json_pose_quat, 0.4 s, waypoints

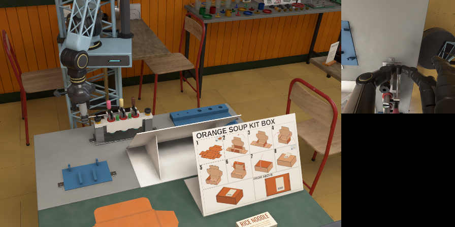R 514 22 912, 0 2 -100, -97 -24 -1, 8, tips 0 -16 174, 30 95 177, 0 15 177, -30 95 176. Base. Camera 1815 248 1786, -83 10 -55, 9 99 3
{"arm": {"position": [0.514, 0.022, 0.912], "rotation": [0.010, -0.787, 0.616, 0.007], "gripper": 0.008, "thumb": [0.000, -0.016, 0.174], "index": [0.030, 0.095, 0.177], "middle": [0.000, 0.015, 0.177], "ring": [-0.030, 0.095, 0.176]}, "base": [0.000, 0.000, 0.000]}

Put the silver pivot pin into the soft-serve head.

{"arm": {"position": [0.511, 0.033, 0.912], "rotation": [0.011, -0.787, 0.616, 0.008], "gripper": 0.000, "thumb": [0.000, 0.003, 0.165], "middle": [0.000, -0.017, 0.160]}}
